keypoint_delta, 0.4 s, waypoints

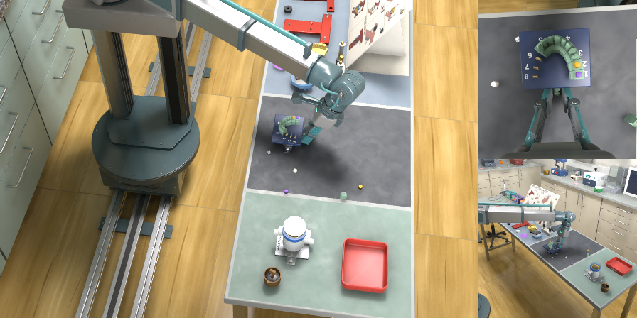R 176 1488 1194, -39 92 6, 16 0 99, 17. Base. Camera 2367, -1 80 60, 100 1 0

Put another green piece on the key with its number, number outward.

R517498498500500504499500495 B500500500
